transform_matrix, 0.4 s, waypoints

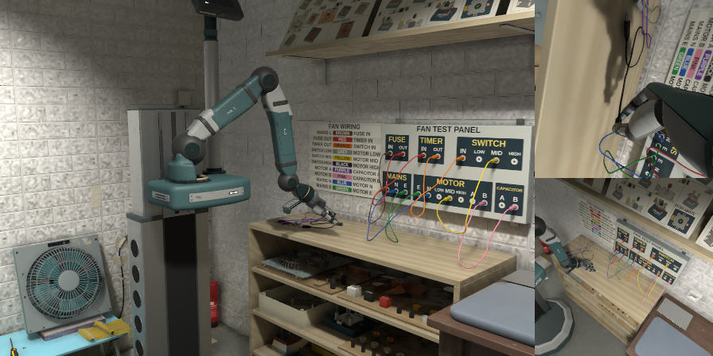R 264 481 58, 73 31 -61, -51 84 -17, 2, tips 15 35 124, 16 58 125, 7 45 64. Base. Camera 1424 -802 457, -76 63 -14, 64 77 -1
matrix: -0.464 -0.508 0.726 0.264 -0.435 0.845 0.312 0.481 -0.771 -0.171 -0.613 0.058; gripper: 0.002; thumb: 0.015 0.035 0.124; index: 0.016 0.058 0.125; middle: 0.007 0.045 0.064
base: 0.000 0.000 0.000

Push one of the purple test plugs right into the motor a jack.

matrix: -0.477 -0.467 0.745 0.291 -0.442 0.860 0.256 0.460 -0.760 -0.207 -0.616 0.062; gripper: 0.000; thumb: 0.016 0.042 0.122; index: 0.017 0.052 0.123
